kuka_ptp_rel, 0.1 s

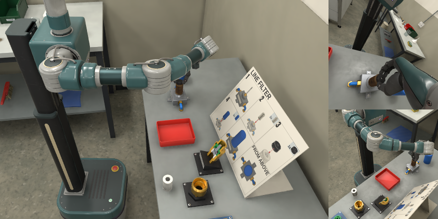R joints 92 6 -100 60 -48 93 73, 505 90 118, 1 1 -100, -94 35 0, 21, tips 16 29 124, 24 65 125, 6 64 124, -10 40 60, -21 40 54. Torso joints 725. Base. Camera 425 -958 968, 1 71 -70, 100 0 1

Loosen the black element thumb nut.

PTP_REL {A1 0.30, A2 -3.24, A3 -0.92, A4 -2.49, A5 -3.12, A6 5.15, A7 -10.27}
GRIP(5.9)
SET_ring({ring_x 0.1, ring_y 0.5, ring_z -1.3})
